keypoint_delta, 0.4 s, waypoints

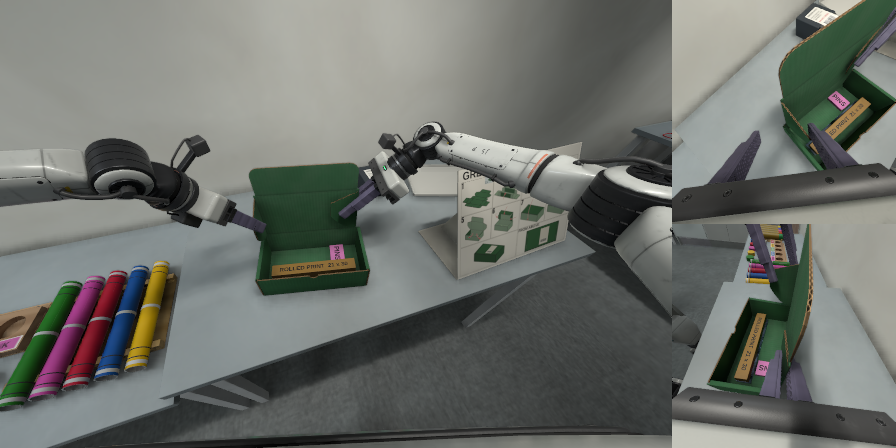R 22 414 429, -70 70 -9, -13 0 99, 9. L -221 389 369, 22 86 46, 90 0 -43, 87. Base. Camera 569, 0 74 68, 100 0 0

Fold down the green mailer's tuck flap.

R500501500499500509501500491 L490438537479508477551498492 B500500500
